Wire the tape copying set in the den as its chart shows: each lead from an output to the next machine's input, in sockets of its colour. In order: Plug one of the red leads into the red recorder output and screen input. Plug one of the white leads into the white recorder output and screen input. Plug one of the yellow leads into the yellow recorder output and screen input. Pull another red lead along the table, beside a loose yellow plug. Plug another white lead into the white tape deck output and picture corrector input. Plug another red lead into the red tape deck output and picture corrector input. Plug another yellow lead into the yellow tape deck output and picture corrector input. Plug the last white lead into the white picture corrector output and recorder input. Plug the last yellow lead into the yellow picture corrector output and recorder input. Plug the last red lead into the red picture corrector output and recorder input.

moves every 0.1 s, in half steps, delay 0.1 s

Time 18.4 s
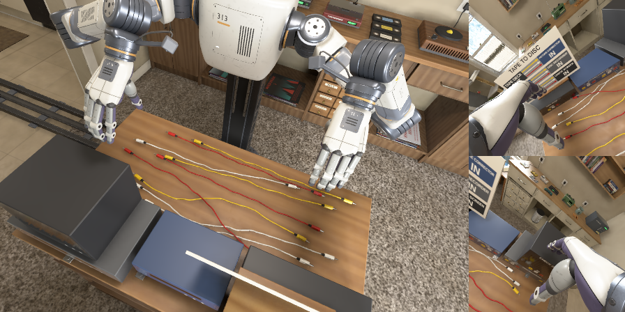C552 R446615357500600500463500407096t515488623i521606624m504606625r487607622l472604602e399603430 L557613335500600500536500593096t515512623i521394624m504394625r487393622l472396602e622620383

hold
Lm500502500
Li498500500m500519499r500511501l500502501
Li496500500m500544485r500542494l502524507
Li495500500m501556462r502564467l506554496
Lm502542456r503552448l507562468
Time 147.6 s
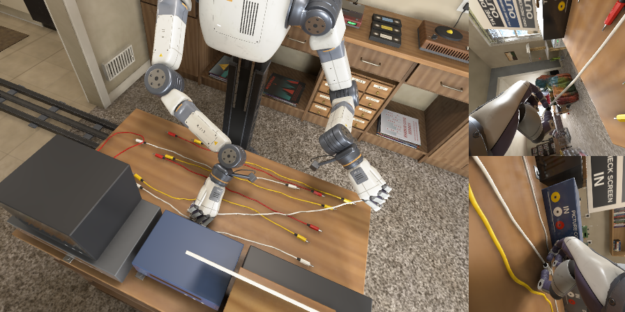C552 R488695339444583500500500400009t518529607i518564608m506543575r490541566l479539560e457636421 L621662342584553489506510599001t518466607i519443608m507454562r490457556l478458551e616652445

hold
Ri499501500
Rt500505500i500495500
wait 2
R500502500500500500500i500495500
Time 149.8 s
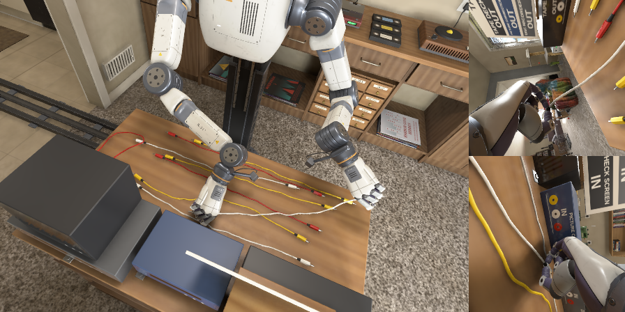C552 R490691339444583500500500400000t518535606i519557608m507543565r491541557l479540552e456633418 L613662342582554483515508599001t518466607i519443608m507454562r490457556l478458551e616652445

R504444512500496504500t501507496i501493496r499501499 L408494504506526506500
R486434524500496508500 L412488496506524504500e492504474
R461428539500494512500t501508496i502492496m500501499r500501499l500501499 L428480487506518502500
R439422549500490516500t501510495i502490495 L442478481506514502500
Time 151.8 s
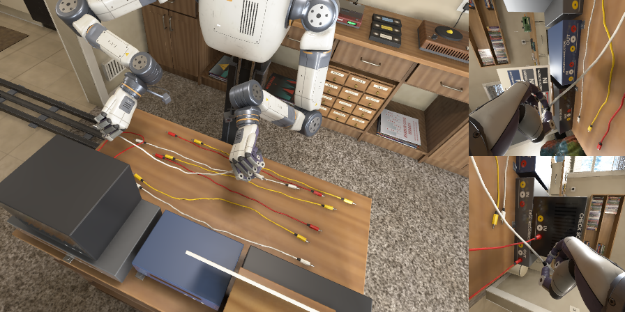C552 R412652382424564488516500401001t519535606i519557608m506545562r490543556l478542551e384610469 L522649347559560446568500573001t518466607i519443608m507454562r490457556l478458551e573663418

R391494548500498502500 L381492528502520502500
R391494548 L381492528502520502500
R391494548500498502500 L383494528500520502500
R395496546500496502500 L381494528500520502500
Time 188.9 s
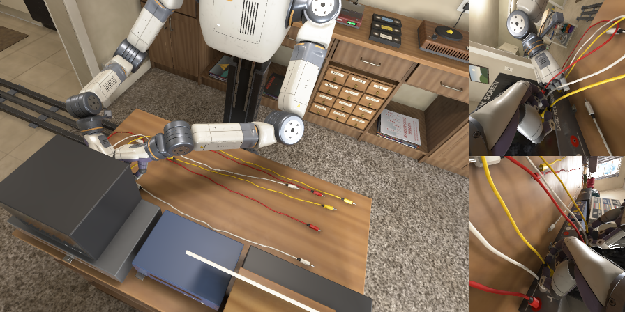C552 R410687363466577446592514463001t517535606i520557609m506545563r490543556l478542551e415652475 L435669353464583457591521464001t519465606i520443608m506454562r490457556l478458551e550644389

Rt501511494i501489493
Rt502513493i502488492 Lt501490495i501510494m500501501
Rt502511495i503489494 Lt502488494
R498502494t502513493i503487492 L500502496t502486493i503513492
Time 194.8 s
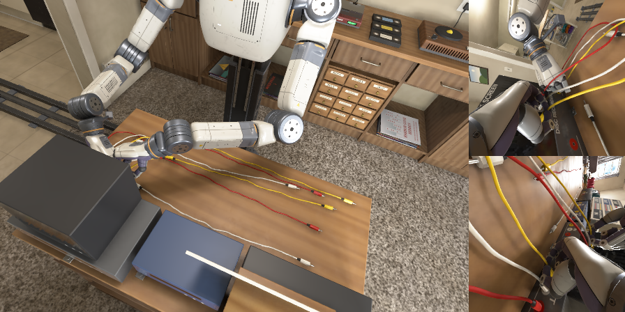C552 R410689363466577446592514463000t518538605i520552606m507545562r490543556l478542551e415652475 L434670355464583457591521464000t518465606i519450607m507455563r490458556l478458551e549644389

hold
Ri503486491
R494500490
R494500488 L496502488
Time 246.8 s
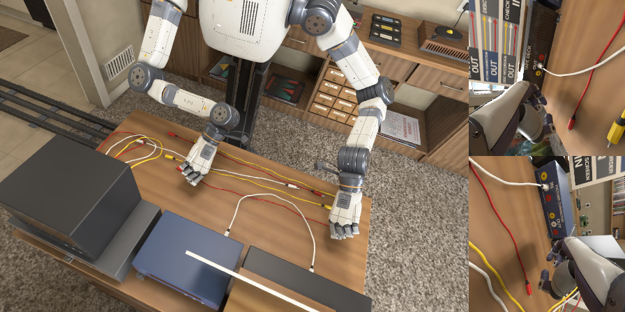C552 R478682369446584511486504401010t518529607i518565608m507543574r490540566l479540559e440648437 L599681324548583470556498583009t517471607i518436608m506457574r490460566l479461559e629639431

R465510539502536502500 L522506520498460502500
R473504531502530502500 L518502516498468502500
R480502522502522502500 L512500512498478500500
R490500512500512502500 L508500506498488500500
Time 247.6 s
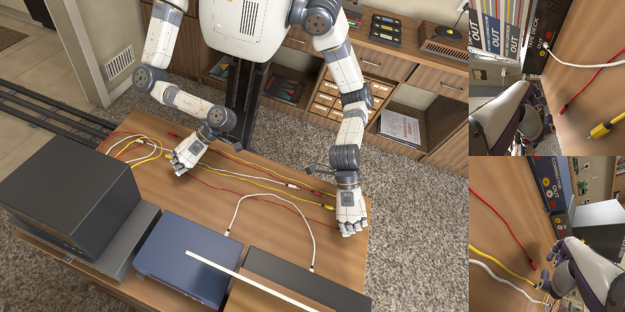C552 R471684378450583526460505408010t518529607i518565608m507543574r490540566l479540559e441650440 L604683329553583482531501595009t517471607i518436608m506457574r490460566l479461559e623646434

R500516498504506498500e506498494 L498520500502500498500
R500532496506510496500 L496540500502498498500
R500544494506512496500 L494554500
R500544496504508498500 L496552500500498500500
R500536498 L498540500500498500500
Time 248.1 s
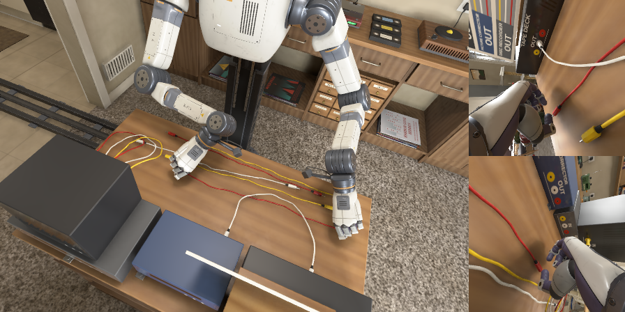C552 R471690377454583531455509411010t518529607i518565608m507543574r490540566l479540559e443651440 L604690329554583483530500595009t517471607i518436608m506457574r490460566l479461559e620649435

R500526500 L498528502
R500514500500500500500 L500514500
hold
hold
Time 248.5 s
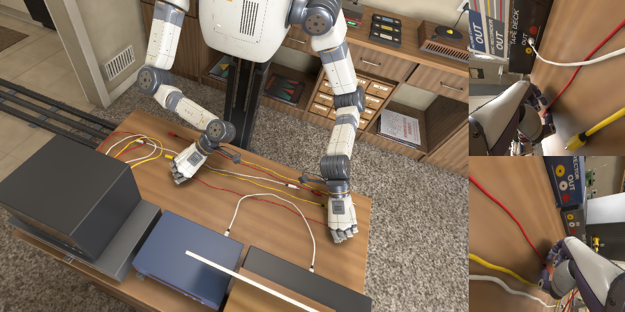C552 R471694377454583532454509412010t518529607i518564608m507543574r490540566l479540559e444652440 L603695329554583484529500596009t517471607i518436608m506457574r490460566l479461559e618650435

hold
Rt500505500i500495500 Lt500495500i500505500
hold
hold
Rt500502500i501495500 Li500505500
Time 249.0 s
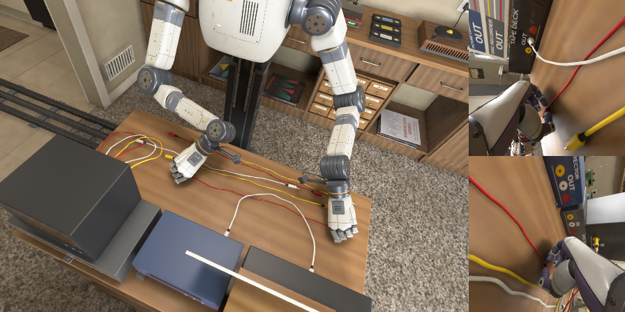C552 R471694377454583532454509412003t518534607i518560608m507543574r490540566l479540559e444652440 L603695329554583484529500596003t517466607i518440608m506457574r490460566l479461559e618650435

Ri501495500 Lt500499500
Rt500497500i501495500 Lt500503500i500505500
Rt500500499i500498499 Lt500500499i500502499
Rt501507495i501494496m500500498r500500498l500500498 L500502500t501493496i501507496m500500498r500500497l500500498
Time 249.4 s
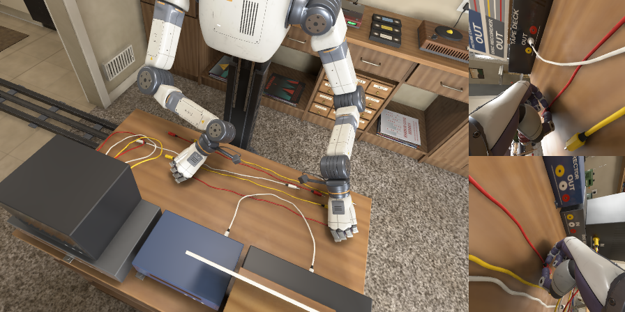C552 R471694377454583532454509412003t518532607i519557608m507543574r490540566l479540559e444652440 L603695329554583484529500596003t517468607i518443608m506457574r490460566l479461559e618650435

Rt502515492i502490493m500500497r500500497 Lt502486492i502511493m500500497
R500502502t502515492i503488493m500500497l501500497 Lt502486492i503512492m500500497r500500497l500500497
Rt502516492i503486493m500500497r500500497 Lt501488495i502510495m500500497r500500497l501500497
Ri503486492m500500497r500500497l501501498 Lt500493497i501506497m500500497r500500497
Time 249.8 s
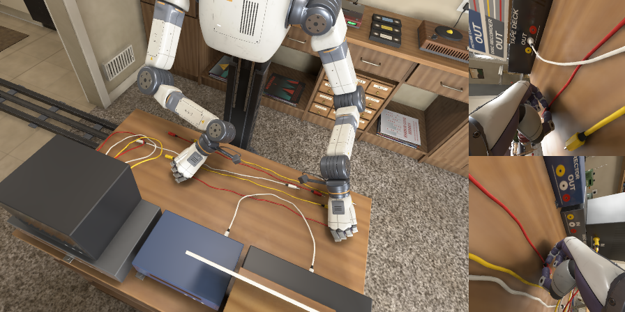C552 R471694377454583532454509412001t518534606i518557607m507543571r490540563l479540557e444652440 L603695329554583484529500596001t518466606i518443607m506457571r490460563l479461557e618650435

Rm500500497l501500498 Lt501493497m500500497r500500497l501499498
Rm500500497r500500497l500500498 Lt501492496i501508496m500500497r500500497l500500498
Lt501493497i501506497m500500497l500500498
Rm500500497r500501497l500500498 Lt501491495i502509495m500500497r500499497l500500498
Lt501489495i502510495m500500497l500499498e480514508
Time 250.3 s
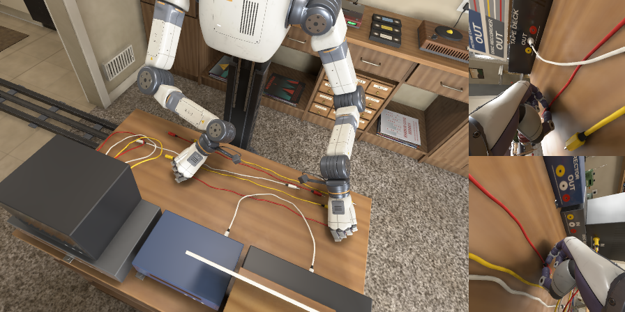C552 R471694377454583532454509412001t518534607i519557608m507544566r490540559l479540554e444652440 L603695329554583484529500596001t517466606i518443608m506457566r491460559l479460553e618650435

Rm500500497r500501498l500501498 Lt501488494i502511494e460530515
Lt502486493i503513493m500499498r499499499e444538519
Lt502485491i503514491r499499499l500499499e440538517
R502496502500498500500m500501499r500501499l500501499 L498494500m500499499e448530515
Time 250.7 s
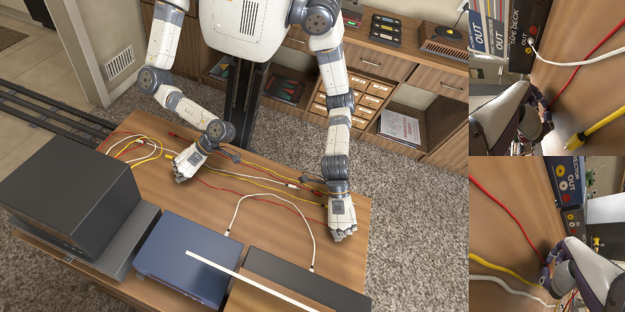C552 R471694377454583532454509412001t518534607i519557608m507544563r490541557l478541552e444652440 L603695329554583484529500596001t517466606i518443608m506456563r490459557l479459552e609656438

R506478502500490502500 L494476506500504496500t502484491i503515491r500499499e474516512
R512456502498480506500t502515491i503487492 L490452510498510492500t502485492
R518436504496470510500t501510494i502491495m500501499r499501499 L488432516496516490500t501490495i501510495m500499499r500499499
R522430506494464512500t500507496i501494497 L488424518496520490500t501493497i501507496r500499499
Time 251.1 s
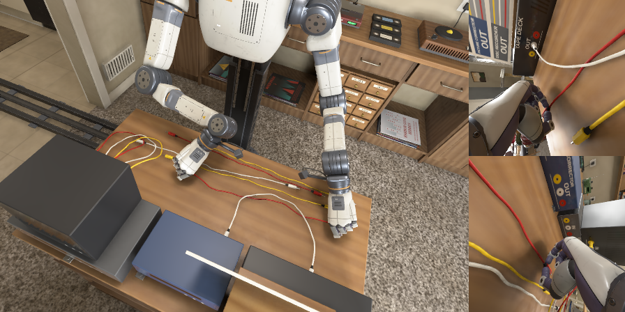C552 R473687377448581526465507407001t518534607i518557608m507545563r490542556l478542551e442650439 L602687331556580480535499594001t517466606i519443608m506455563r490458556l478459551e608657440

R524428504492460512500 L490424518498524488500
R524434504492460512500t500509495i501492496e472474481 L494432514500526488500t501492496
R524436502492460512500t501507496i501494496m500500501 L494434512500530488500
R524442500492460510500 L494438510500532490500
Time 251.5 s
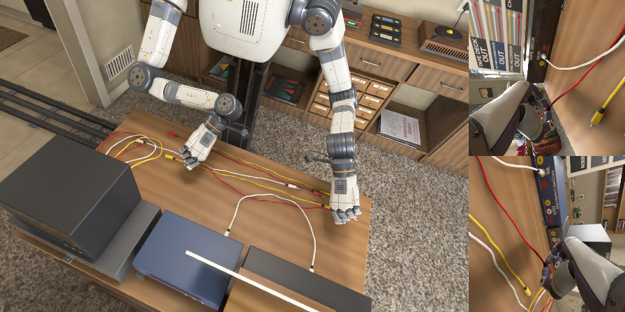C552 R477674377437577506490499400002t517534607i518557608m507545562r490543556l478542551e437646436 L600673333558576469550497586001t518465606i520443608m506455562r490457556l478459551e618650442

R528448495494460508500 L488446508500536490500
R532454491494460506500 L482454504502538492500m500500501
R536462481494460502500 L476464498504538492500
R541470473494460500500 L476472494504538494500
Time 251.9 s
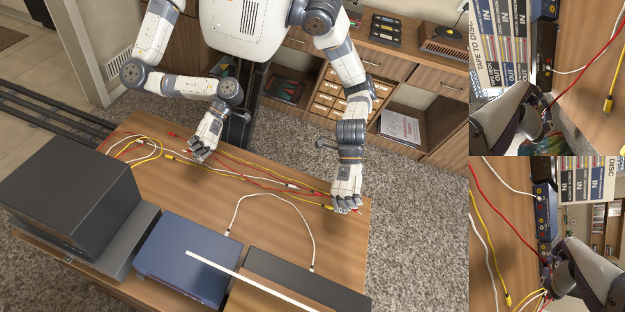C552 R483664375435574484518495402002t518534606i518557608m507545563r490543556l478542551e433641433 L597663334553572456570493571001t518465606i520443608m506455563r490457556l478459551e629641440

R547478465496460498500i501493497 L472480493504538496500
R551480461496458496500e490476480 L470482493506540496500
R551484461498460494500t501509496i502492496e488474480 L466486491508540496500i500508495
R549486459496460494500t501510495i502491495 L466488489508542496500
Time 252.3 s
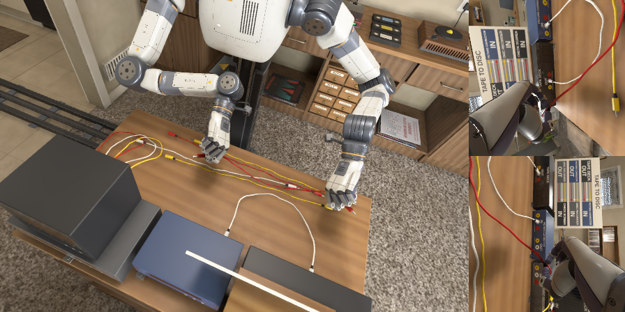C552 R493660367443575466543492410002t518534606i519557608m507545563r490543556l478542551e431637429 L591660332542572446586488550001t518466607i519443608m506455563r490457556l478459551e637630435

R549488459496460494500t501512494i502489494 L464492487506542498500t502490495i502509494
R547490457496458492500t502513492i502488492 L466496485506542498500t502488494i503511493
R545496453498458492500t502515491i503487491 L464500483508542496500t502487493i503512492e519444450
R537508451500460492500i503486491 L464508479508542496500t502486493i500514491
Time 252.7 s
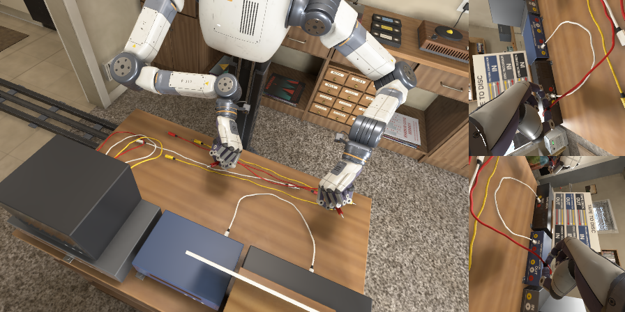C552 R503659359457576451565488425002t518534607i518557608m507545563r490543556l478542551e430633427 L583659329528574439596483524000t518464606i524444608m506454563r490457556l478459551e642618426

R527522449502466492500 L463522471508540494500t503485492i498515490
R515538448504468490500 L467538465510540494500t503484491i504515490
R507558444506468490500 L469558455510540492500e463524435
R503574438506468490500 L467572447510540494500t501483490
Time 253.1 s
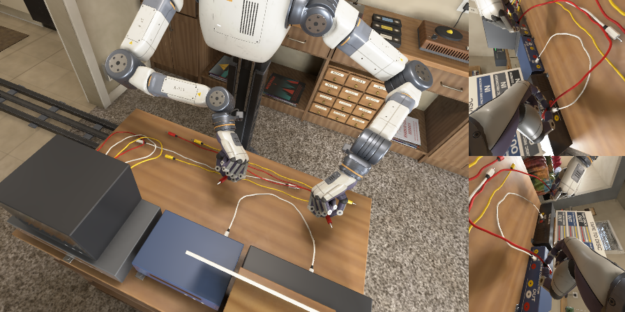C552 R508663350471578445578487439002t518534607i519557608m507545563r490543556l478542551e428631425 L577664324517577438598479500001t519466607i519444608m506455563r490457556l478459551e642613417

R501582434508468488500e500478484 L461582443510540494500
R501580432508468488500 L461580443510540492500
R497574438506472490500 L465574449510536492500
R493562446504480492500 L471560455506526494500
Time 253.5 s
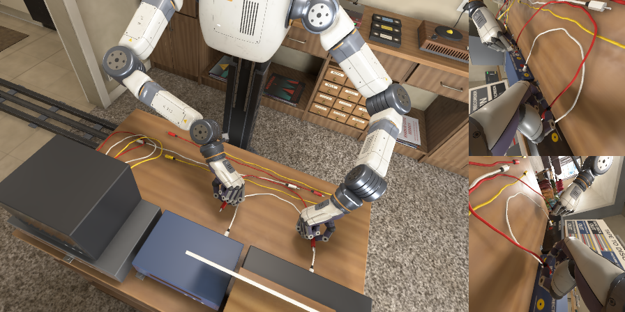C552 R509680336489582444589484458001t518534607i519557608m507545563r490543556l478542551e429625421 L569681312503581441592475470001t519466607i518444608m506455563r490457556l478459551e625628402

R489548454502488494500 L477548462504516496500
R489532466 L483532470
R494518482i502487492 L492518484t500487492i502511493m500500499
R498506494t501510495i502491495m500500499 Lt500492495i502507496l500499500
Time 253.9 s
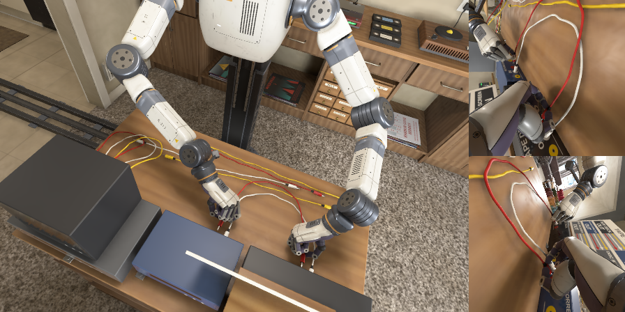C552 R508688329494583445591482463001t518534607i519557608m507545563r490543556l478542551e433622417 L565688306500582443589474463001t519466607i519444608m506455563r490457556l478459551e616632395

Rt500507496i500494496
Li501507496
Rt501506497
Rm500500501r500501500
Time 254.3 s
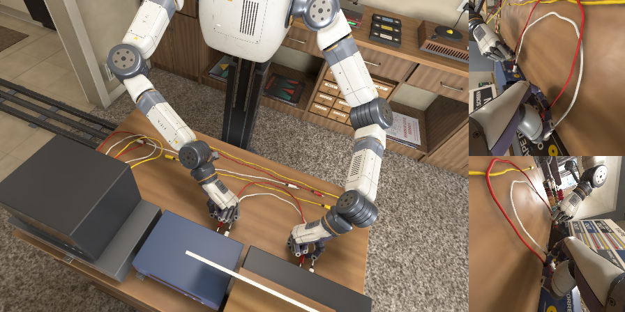C552 R508688329494583445591481463002t517534606i518557608m507545562r490543556l478542551e433621417 L565688306501582442589474463001t518466607i519444608m506455562r490457556l478458551e616632395

hold
hold
hold
Re500516510
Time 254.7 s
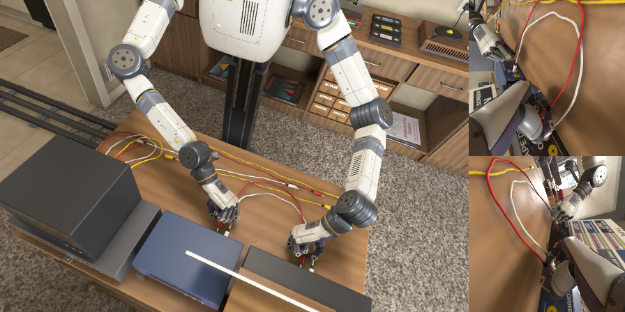C552 R508688329494583445591481463002t518534607i518557608m507545563r490543556l478542551e433622417 L565688306501582442589474464001t518466607i519444608m506455562r490457556l478458551e616632396

Re502534520
Re507548528
Re513552530
Re517554532
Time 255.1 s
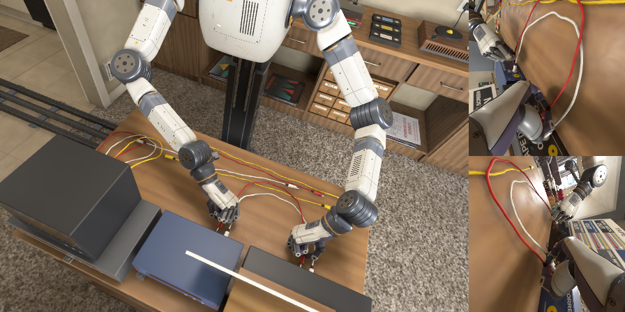C552 R508688329494583445591481463002t518534607i518557608m507545563r490543556l478542551e435629421 L565688306501582442589474464002t518466607i519444608m506455562r490457556l478458551e616632396

Re523554534
Re529554535
R500500500500500500500e535552535
Re541552535
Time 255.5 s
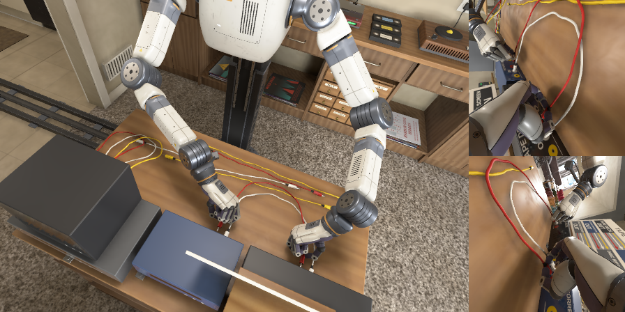C552 R508688329494583445591482463002t518534607i518557608m507545563r490543556l478542551e438637426 L565688306501582442589474464002t518466607i519444608m506455562r490457556l478458551e616632396

Re539542529
hold
hold
hold
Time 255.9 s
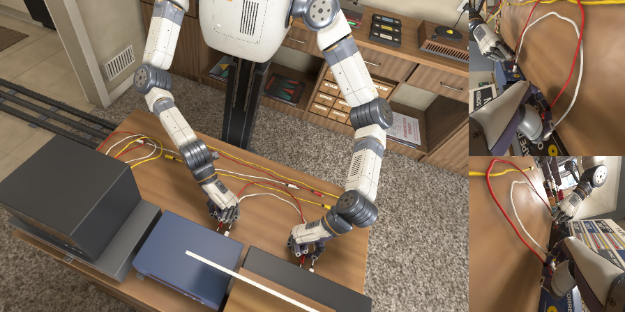C552 R508688329495583445591482463002t518534607i518557608m507545563r490543556l478542551e444645431 L565688306501582442589474464002t518466607i519444608m506455562r490457556l478458551e616632396

R496500492 L496500492
R490500486 L494500484
R488500482 L490500480
R490502482 L492500482
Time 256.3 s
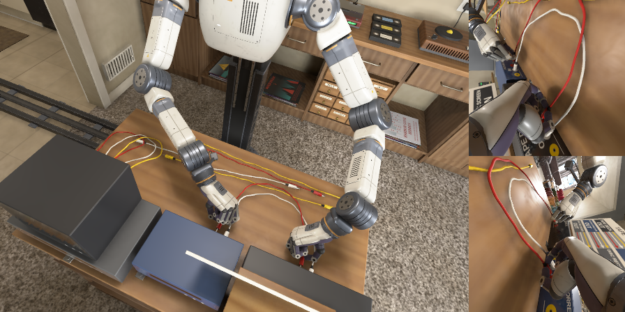C552 R506688327494583445591481463002t518534607i518557608m507545563r490543556l478542551e444643430 L564688303501582443589474464002t518466607i519444608m506455562r490457556l478458551e614632394

R494502486 L494500486
R496500490 L496500490
hold
hold
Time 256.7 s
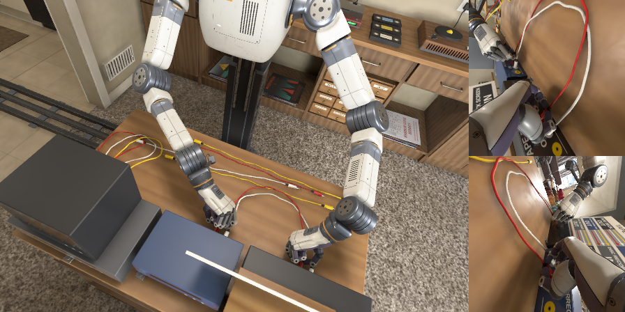C552 R505688325494583445591482463002t518534607i518557608m507545563r490543556l478542551e445642429 L563688301501582443589474463001t518466607i519444608m506455562r490457556l478458551e612632392

hold
hold
hold
R500500496 L500500496
R498500494 L498500494
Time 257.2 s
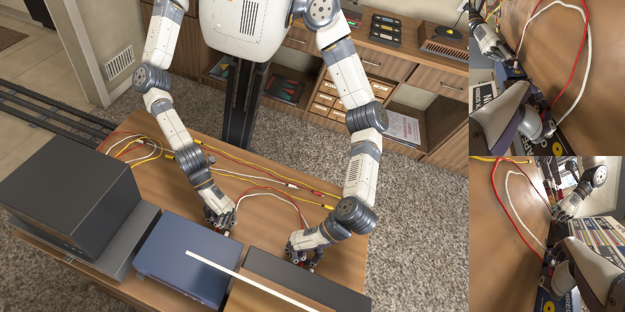C552 R505688325494583445591482463002t518534607i519557607m507545563r490543556l478542551e445642428 L563688301501582443589474464001t518466607i519444608m506455562r490457556l478458551e611632392

hold
R498500496 Li501508495m500500501
Rt500509495i502492496 Lt501490495i502509494
Rt500510494i502491495 Lt501488494i502511493
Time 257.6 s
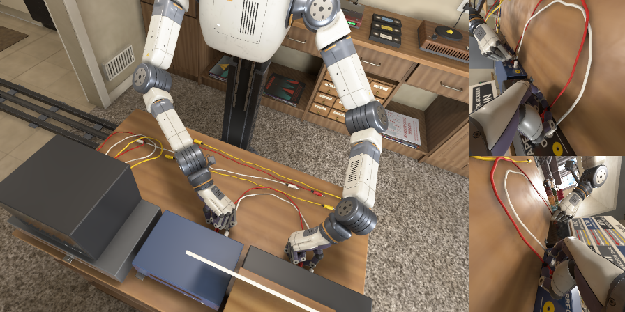C552 R505688324495583445591481463002t519534607i519557607m507545563r490543556l478542551e445642428 L563688301501582442589474463001t518466607i519444608m506455563r490457556l478458551e611632392

Rt500512493i502490494 Lt501487493i502512492
Rt500510495i501491495 Lt500491496i499508495m500500499
Rt500512494i502489494 L498500498t500490495i499509494
Rt501513493i503488493 Lt501488494i501511494
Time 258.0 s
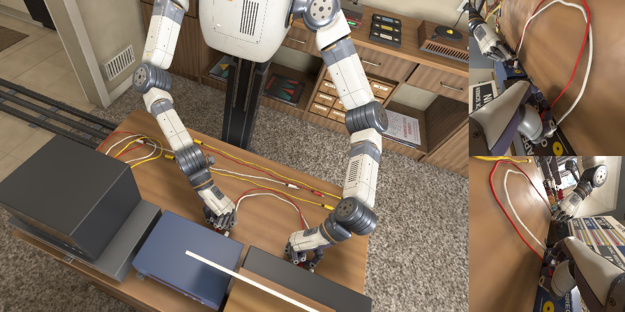C552 R505688324494583445591481463002t519534606i519557608m507545563r490543556l478542551e445642428 L563688301501582443589474463002t518466607i519444608m506455562r490457556l478458551e611632391

Rt501515491i502486491 Lt502486492i503513492
R502500496 L500500494t502484491i503514491m500500501
Rt501515491i503488492 L500500492
R500500496t499510494i501492495m500500499r500500499
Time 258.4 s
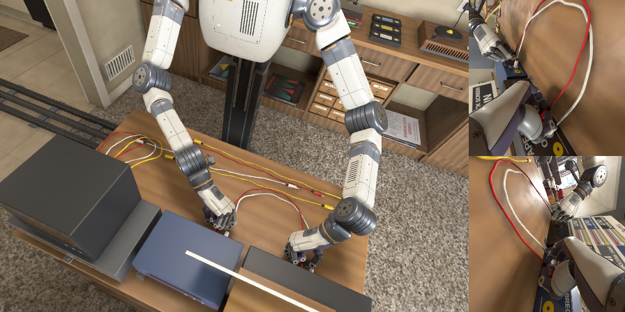C552 R505688324494583445591481463002t519534607i519556608m507545563r490543556l478542551e445641428 L563688300501582443589474463001t518466607i519444608m506455563r490457556l478458551e610632391

Ri502491495
Rt499509495i501493496 L500500496
Rt500511494i502491495
Rt500512494i501490494
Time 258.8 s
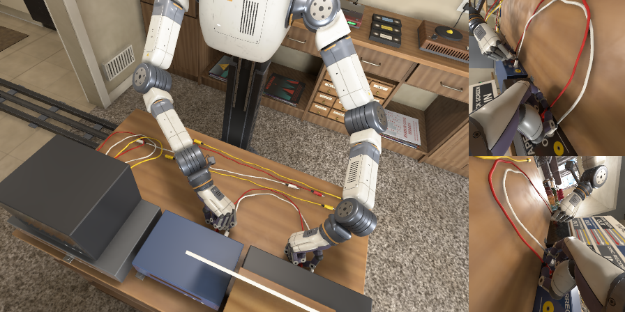C552 R505688324494583445591481463002t519534606i519556608m507545562r490543555l478542551e445641428 L563688300501582443589474463001t518466607i519444608m506455563r490457556l478458551e610632391

Rt500513493i502488493m500500501
R498500496t501516491i503486491 L500500496
R498500490t500516491 L498500494
R498500488
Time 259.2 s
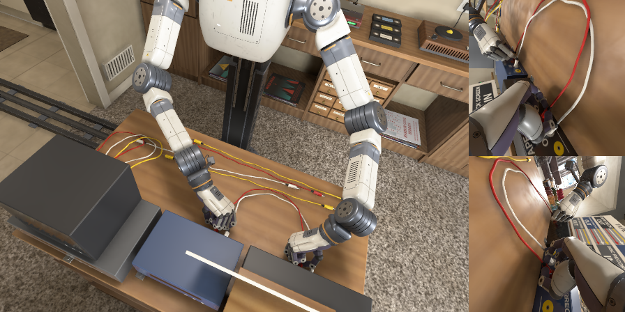C552 R505688324494583445591481463001t518534606i521556608m507545563r490543555l478542551e445641428 L562688300501582443589474463001t518466607i519444608m506455563r490457556l478458551e610632391

Rt501516491 L500500494
hold
hold
L498500492
